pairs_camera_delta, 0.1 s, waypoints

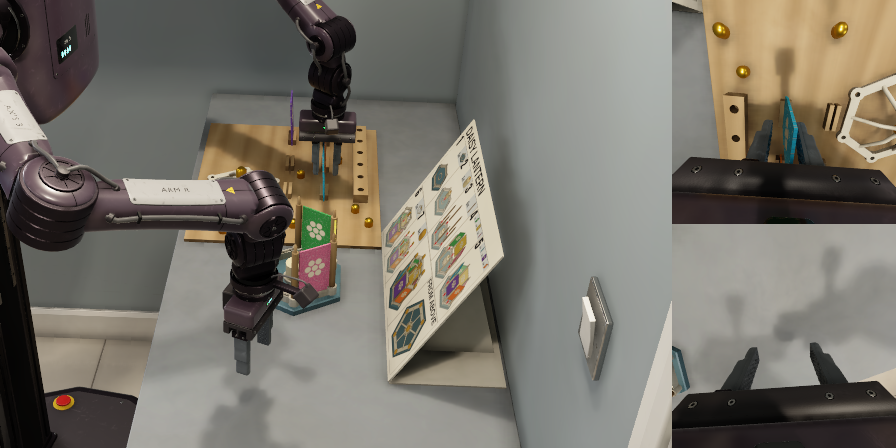R -125 195 1525, -5 82 57, -37 51 -78, 64. L -21 -114 2024, -5 82 57, -100 -4 -2, 28. Base. Camera 1123, 4 -82 -57

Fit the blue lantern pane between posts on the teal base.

R: position x=+0 y=+1 z=+0 | L: position x=+0 y=-1 z=+0 grip=-28 | base forward=+0 left=+0 turn_left=+0.0
